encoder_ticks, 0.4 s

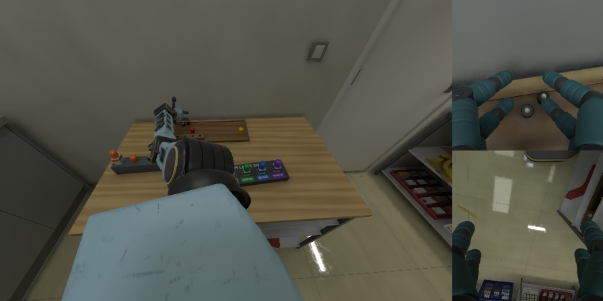R joints 128 50 -117 116 -67 83 149, 411 -181 274, 0 0 -100, 0 100 0, 112, tips 19 -66 131, 19 66 131, -19 66 131, -19 -66 131. L joints -31 44 89 43 60 -41 53, 24 910 81, 30 73 -61, 92 -38 0, 32, tips 19 24 131, 19 -24 131, -19 -24 131, -19 24 131. Torso joints 718. Base. Head 74 47. Camera 73 78 618, 18 65 -74, 96 -27 0
3509,2614,716,3367,1288,2996,3743,112,19,-66,131,19,66,131,-19,66,131,-19,-66,131,1691,2548,3066,2540,2735,1578,2647,32,19,24,131,19,-24,131,-19,-24,131,-19,24,131,718,0,0,2048,2892,2586

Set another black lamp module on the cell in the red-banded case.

3509,2614,716,3367,1288,2996,3743,112,19,-66,131,19,66,131,-19,66,131,-19,-66,131,1748,2596,3071,2380,2795,1632,2493,32,19,24,132,19,-24,131,-19,-24,131,-19,24,132,718,0,0,2048,2890,2585
